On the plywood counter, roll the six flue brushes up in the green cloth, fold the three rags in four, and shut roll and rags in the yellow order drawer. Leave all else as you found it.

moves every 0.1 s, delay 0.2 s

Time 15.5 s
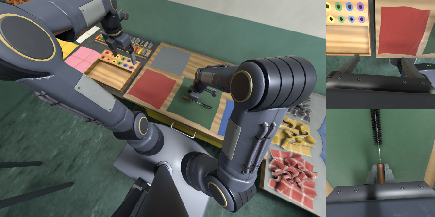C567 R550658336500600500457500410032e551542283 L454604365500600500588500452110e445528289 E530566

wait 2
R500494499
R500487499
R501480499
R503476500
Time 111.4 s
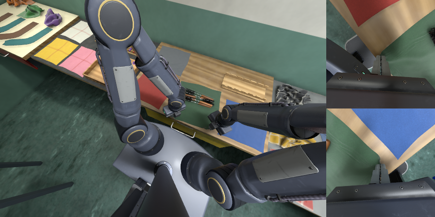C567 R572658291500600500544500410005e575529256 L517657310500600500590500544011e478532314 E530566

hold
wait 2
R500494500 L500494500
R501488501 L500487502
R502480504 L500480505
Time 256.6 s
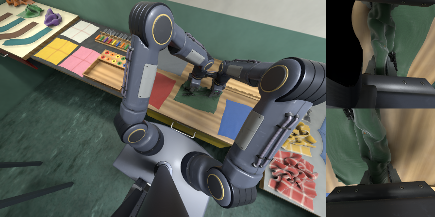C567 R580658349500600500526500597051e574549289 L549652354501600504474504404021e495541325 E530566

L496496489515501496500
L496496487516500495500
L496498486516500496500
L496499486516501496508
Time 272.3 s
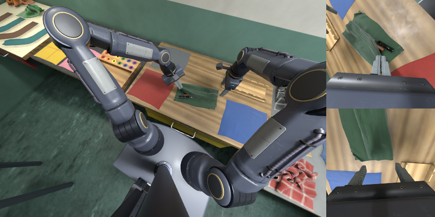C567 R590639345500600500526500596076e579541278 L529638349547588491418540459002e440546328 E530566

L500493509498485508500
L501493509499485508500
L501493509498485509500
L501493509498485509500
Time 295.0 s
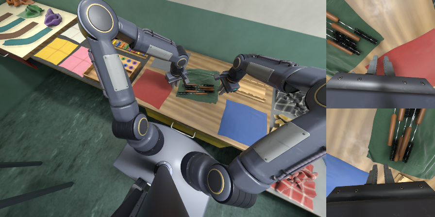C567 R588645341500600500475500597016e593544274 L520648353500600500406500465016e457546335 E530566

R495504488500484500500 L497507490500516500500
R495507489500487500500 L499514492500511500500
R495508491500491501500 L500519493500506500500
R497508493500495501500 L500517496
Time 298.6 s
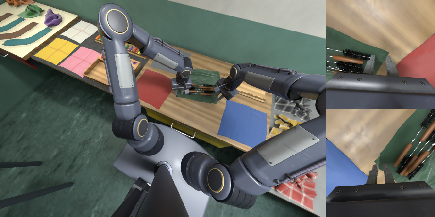C567 R585649335500600500448500585016e595544272 L529657349500600500401500489028e465553343 E530566

hold
L498497499500498500500
L496494499500496500500
L494492498500493500500
L494491497500490500500
L496492496500486500500
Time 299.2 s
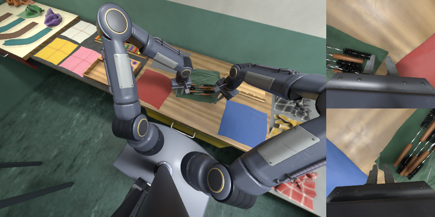C567 R585649335500600500448500585016e595544272 L528656349500600500401500486028e464551341 E530566

L498493496500484500500
L498494496500484500500
L498494496501485500500
L499495496500488500500
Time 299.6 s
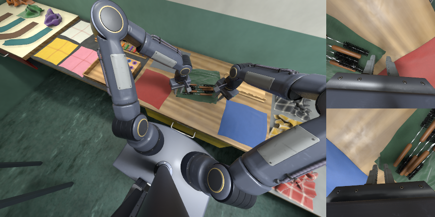C567 R585649335500600500448500585016e595544272 L526653347500600500406500466028e463548338 E530566

L499496496500490500500
L499497498500493500500
L499498498500496500500
L500499498500498500500
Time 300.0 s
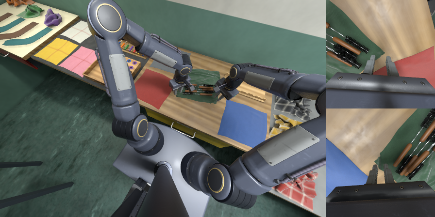C567 R585649335500600500448500585016e595544272 L526651346500600501413501450028e463546336 E530566

hold
L500499499
hold
R500500499500500500512 L500500499500500500496
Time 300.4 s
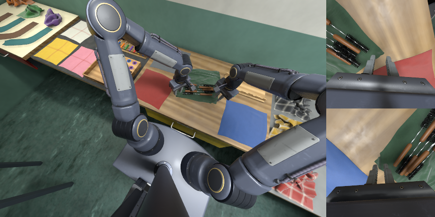C567 R585649335500600500448500585016e595544272 L526651346500600500415500448028e463546336 E530566

R500505499 L501503499
R500510498 L502507499
R500514498 L503511499
R500514498 L503512498
R500515498 L502513498
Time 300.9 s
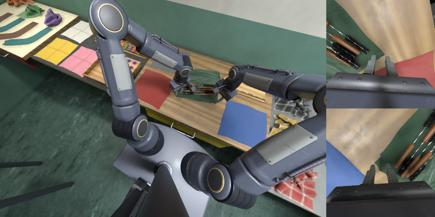C567 R586653335500600500448500585028e595546274 L526654346500600500415500448024e465547337 E530566

R500515499 L502513499
R500511499 L501511500
R499507499 L500507500
hold
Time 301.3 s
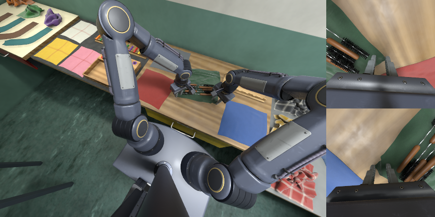C567 R586659335500600500448500585028e596548277 L527659346500600500415500448024e468550340 E530566

hold
hold
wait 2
R499501500500500500497 L501502499500500500497
L502502500e500505504
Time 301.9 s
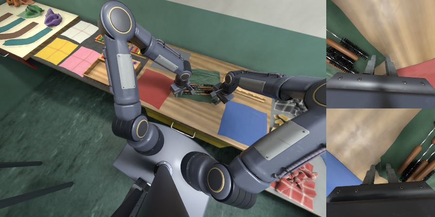C567 R586659335500600500448500585028e596548277 L527659346500600500415500448024e468550341 E530566

R498501501
R498501501500500500497 L501502501500500500497
R498501502 L502502501
R498501501500500500497 L502502501500500500497
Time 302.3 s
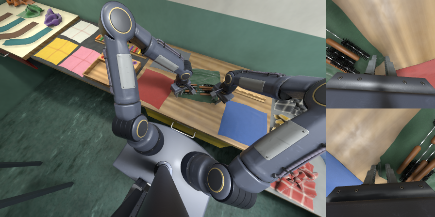C567 R585659335500600500448500585022e596548278 L528659346500600500415500448019e468551341 E530566

R498501501 L502502501
R498501501500500500497 L502502501500500500497
R498501502 L502502500
R498501501500500500497 L502502500500500500497
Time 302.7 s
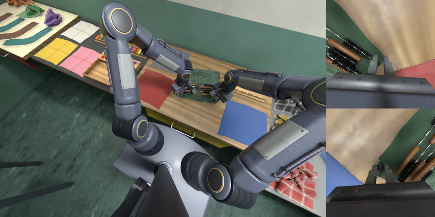C567 R585659336500600500448500585016e595548278 L529659347500600500415500448013e468551342 E530566

hold
R499501500500500501497 L500502500500500499497
hold
R500501499500500500497 L499502499500500500497
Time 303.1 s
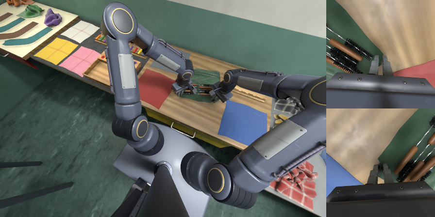C567 R584659337500600500448500585010e595549278 L530659347500600500415500448004e469551342 E530566

hold
R500501499500500500497
hold
hold
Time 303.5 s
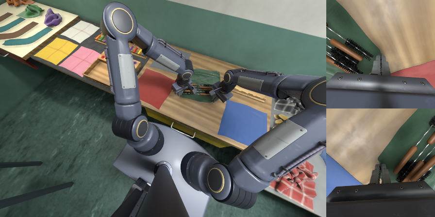C567 R585659337500600500448500585002e595549278 L530659347500600500415500448002e469551342 E530566

L499502499500500500508
hold
R499501499500500500508
hold
hold
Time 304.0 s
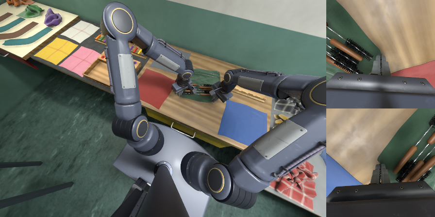C567 R584659337500600500448500585002e595549278 L530659347500600501415501448002e469551342 E530566

hold
hold
hold
hold
hold
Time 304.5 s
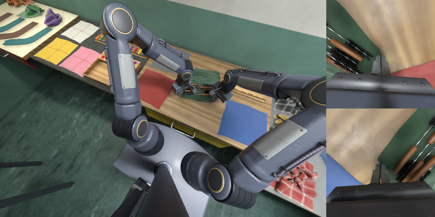C567 R584659337500600500448500585002e595549278 L530659347500600501415501448002e469551342 E530566

hold
hold
hold
hold
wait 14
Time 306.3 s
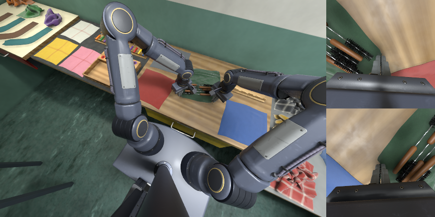C567 R584659337500600500448500585002e595549278 L530659347500600501415501448002e469551342 E530566

hold
hold
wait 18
R499499497500500500504 L499500498500500500504
R498497495500501500500 L498498496
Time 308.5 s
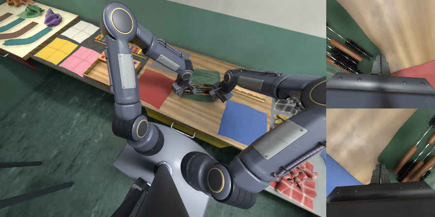C567 R584659337500600500448500585002e595549278 L530659347500600501415501448002e469551342 E530566

R496494492 L497495493500501500500
R494493488500502500500 L496494491500502500500
R493494484500502500500e494490492 L495495489500503500500
R492496481500503500500 L493496487500503500500
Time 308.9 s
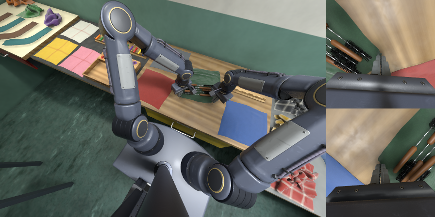C567 R583657334500600500449500586002e595546276 L529658345500600501414501449002e468549340 E530566

R491497479500504500500 L492497485500504500500
R490498477499504500500 L492498484500504500500
R490498477499503500500 L492498484500504500500
R490498476500503500500 L492497484500503500500
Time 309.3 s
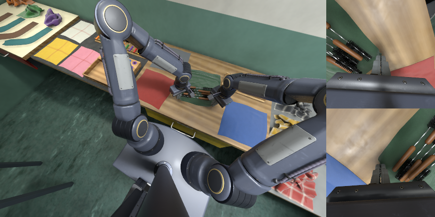C567 R580656325500600500453500589002e592542271 L526657339500600500411501454002e466547338 E530566

R490498476500504500500 L492498483500504500500
R490498476500504500500 L492498483500504500500
R490498477500504500500 L492499484500504500500
R490499477500504500500 L492499484500504500500
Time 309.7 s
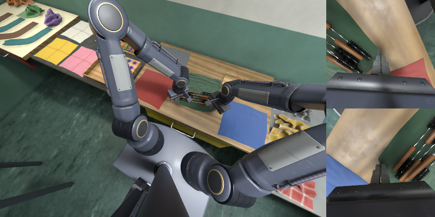C567 R576656316500600500458500591002e590538266 L523656333500600501409501459002e464545335 E530566

R489498477500504500500 L492498483500504500500
R489498477500504500500 L492498483500503501500
R490498477500504500500 L493498484500503501500
R490498477499503500500 L493498484499504500500
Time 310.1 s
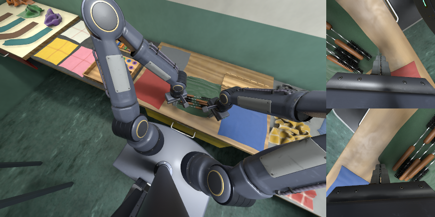C567 R571655306500600500463500593002e588535261 L519655326500600501407500463002e463542332 E530566

R490498478499503500500 L493498485499504500500
R491498481500503500500 L493498486500503500500
R493499484500503501500 L494498488500502500500
R494499486500502501500 L495499490500502500500
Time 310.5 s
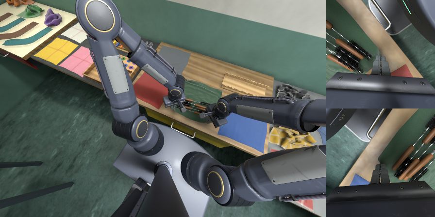C567 R568654298500600500468500595002e586532256 L517655320500600500405500468002e463541330 E530566

R495499489500502500500 L497499493500502500500
R496499492 L498499495
L499499497
hold
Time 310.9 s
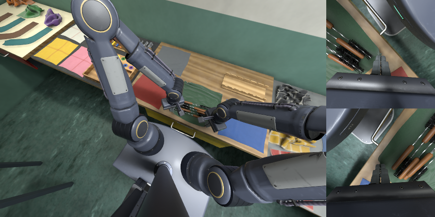C567 R566654293500600500471500596002e585531253 L515654317500600500404500470002e462540328 E530566

hold
hold
hold
hold
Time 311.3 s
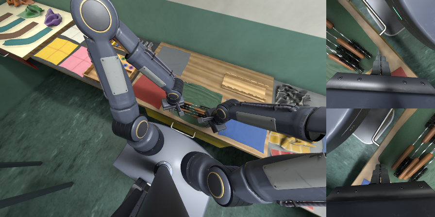C567 R566654293500600500471500596002e585531253 L515654317500600500404500470002e462540328 E530566

hold
hold
hold
hold
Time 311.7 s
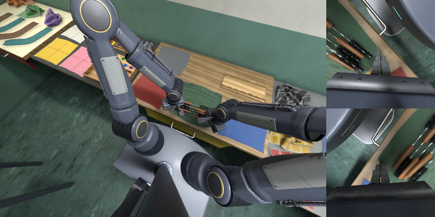C567 R566654293500600500471500596002e585531253 L515654317500600500404500470002e462540328 E530566

hold
hold
hold
hold
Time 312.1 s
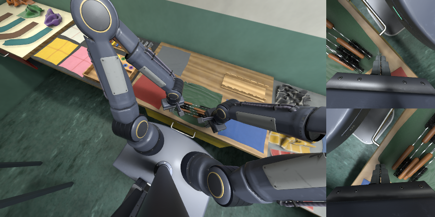C567 R566654293500600500471500596002e585531253 L515654317500600500404500470002e462540328 E530566

hold
hold
hold
hold
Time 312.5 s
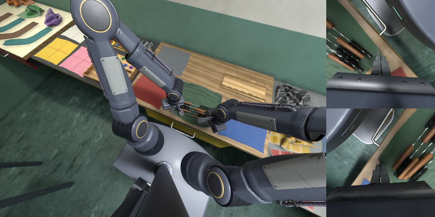C567 R566654293500600500471500596002e585531253 L515654317500600500404500470002e462540328 E530566

hold
hold
hold
hold
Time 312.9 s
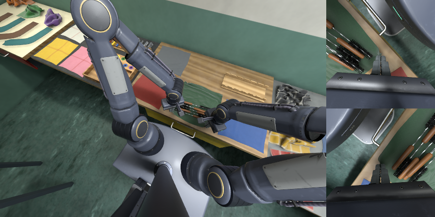C567 R566654293500600500471500596002e585531253 L515654317500600500404500470002e462540328 E530566

hold
hold
hold
hold
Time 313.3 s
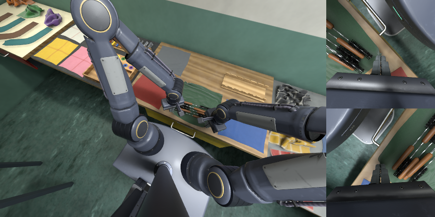C567 R566654293500600500471500596002e585531253 L515654317500600500404500470002e462540328 E530566

hold
hold
hold
hold
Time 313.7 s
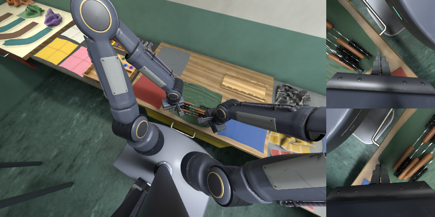C567 R566654293500600500471500596002e585531253 L515654317500600500404500470002e462540328 E530566

hold
hold
hold
hold
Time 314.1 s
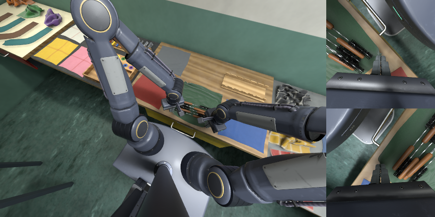C567 R566654293500600500471500596002e585531253 L515654317500600500404500470002e462540328 E530566

hold
hold
hold
hold
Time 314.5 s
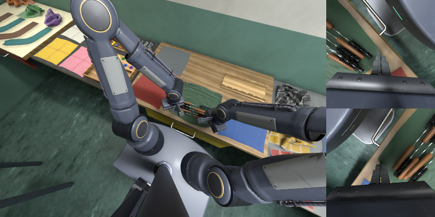C567 R566654293500600500471500596002e585531253 L515654317500600500404500470002e462540328 E530566

hold
hold
hold
hold
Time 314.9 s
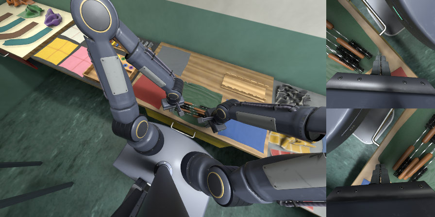C567 R566654293500600500471500596002e585531253 L515654317500600500404500470002e462540328 E530566

hold
hold
hold
hold
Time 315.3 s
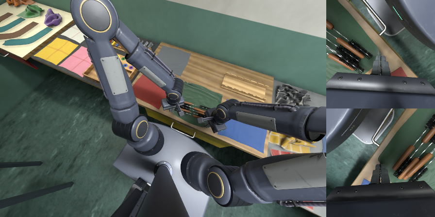C567 R566654293500600500471500596002e585531253 L515654317500600500404500470002e462540328 E530566

hold
hold
hold
hold
hold
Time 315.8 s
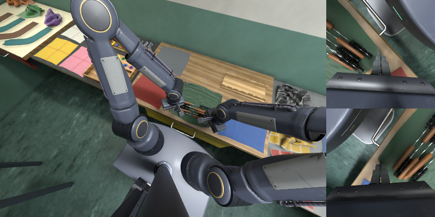C567 R566654293500600500471500596002e585531253 L515654317500600500404500470002e462540328 E530566

hold
hold
hold
hold
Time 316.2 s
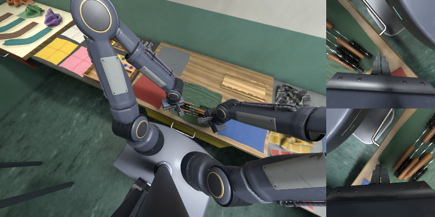C567 R566654293500600500471500596002e585531253 L515654317500600500404500470002e462540328 E530566

hold
hold
hold
hold
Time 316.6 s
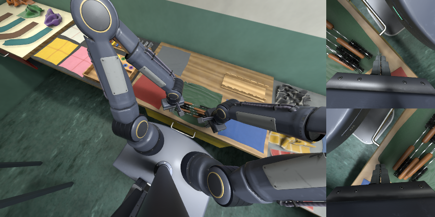C567 R566654293500600500471500596002e585531253 L515654317500600500404500470002e462540328 E530566

hold
hold
hold
hold
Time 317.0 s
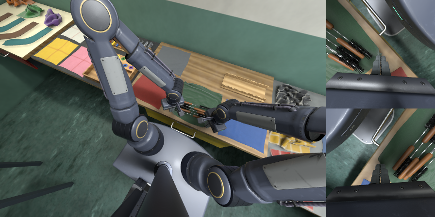C567 R566654293500600500471500596002e585531253 L515654317500600500404500470002e462540328 E530566

hold
hold
hold
hold
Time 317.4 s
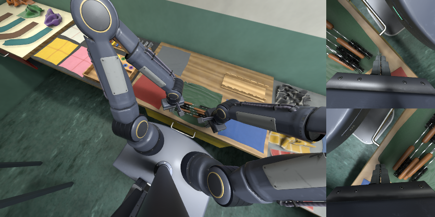C567 R566654293500600500471500596002e585531253 L515654317500600500404500470002e462540328 E530566

hold
hold
hold
hold
